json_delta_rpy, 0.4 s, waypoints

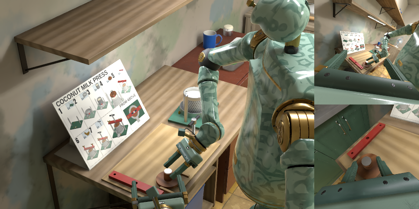R 353 -154 60, 71 28 -64, 37 -93 0, 55. L 380 225 342, 16 -98 -7, -99 -16 5, 110. Base. Camera 322 1128 1175, 5 -84 -54, -100 -5 -2

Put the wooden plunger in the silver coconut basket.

{"right": {"position": {"x": 11.7, "y": 3.9, "z": -18.2}, "rotation": {"roll": 0.0, "pitch": 0.2, "yaw": 0.0}, "grip": 0.16}, "left": {"position": {"x": -0.5, "y": -0.2, "z": 0.2}}, "base": {"forward": 0.0, "left": 0.1, "turn_left": 0.0}}
